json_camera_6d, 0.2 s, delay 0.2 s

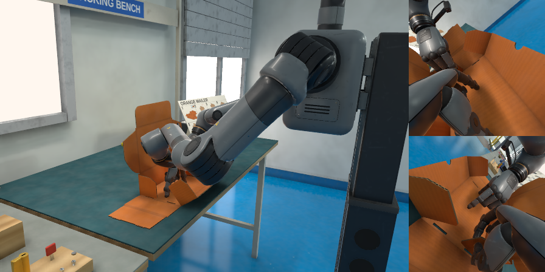R -66 129 1266, -23 91 35, -47 21 -86, 0, tips 15 34 108, 24 50 109, 6 46 61, -14 43 56. L -106 187 1131, -3 96 26, -42 23 -88, 60, tips 17 7 122, 28 -95 126, 6 -44 75, -13 -40 67. Base. Camera 1299, 4 -97 -24
{"right": {"position": [-0.066, 0.129, 1.266], "rotation": [0.851, 0.358, -0.383, -0.473, 0.207, -0.857], "gripper": 0.000, "thumb": [0.015, 0.034, 0.108], "index": [0.024, 0.050, 0.109], "middle": [0.006, 0.046, 0.061], "ring": [-0.014, 0.043, 0.056]}, "left": {"position": [-0.106, 0.187, 1.131], "rotation": [0.908, 0.132, -0.398, -0.418, 0.227, -0.879], "gripper": 0.060, "thumb": [0.017, 0.007, 0.122], "index": [0.028, -0.095, 0.126], "middle": [0.006, -0.044, 0.075], "ring": [-0.013, -0.040, 0.067]}, "base": [0.000, 0.000, 0.000]}

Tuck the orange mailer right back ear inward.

{"right": {"position": [-0.066, 0.137, 1.267], "rotation": [0.860, 0.335, -0.386, -0.466, 0.207, -0.860], "gripper": 0.000, "thumb": [0.021, 0.052, 0.098], "index": [0.023, 0.037, 0.097], "middle": [0.006, 0.045, 0.064], "ring": [-0.014, 0.043, 0.056]}, "left": {"position": [-0.113, 0.116, 1.094], "rotation": [0.908, 0.128, -0.400, -0.420, 0.263, -0.869], "gripper": 0.063, "thumb": [0.016, 0.011, 0.122], "index": [0.028, -0.100, 0.125], "middle": [0.006, -0.044, 0.074], "ring": [-0.013, -0.040, 0.066]}, "base": [0.000, 0.000, 0.000]}
